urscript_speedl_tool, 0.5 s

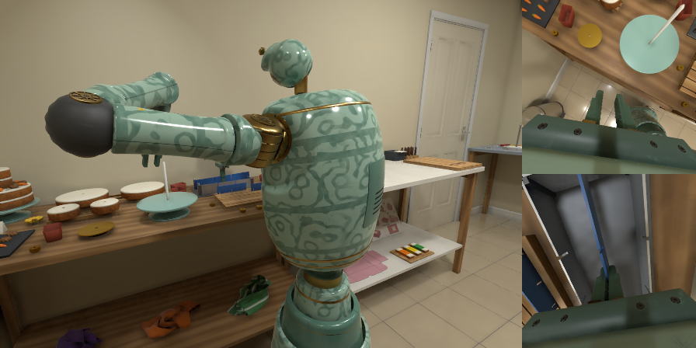R -216 321 1283, 1 100 -2, -42 2 91, 3. L -323 115 696, -33 92 23, 75 10 66, 22. Base. Camera 1222, -1 22 97, 100 3 0

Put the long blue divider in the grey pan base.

speedl(in_tool([-0.001, 0.001, 0.045, 0.00, 0.00, 0.00]), a=5) # right
rq_move(255) # right
speedl(in_tool([0.000, 0.000, 0.000, 0.00, 0.00, 0.00]), a=5) # left
rq_move(205) # left
set_base([0.000, 0.000, 0.000])
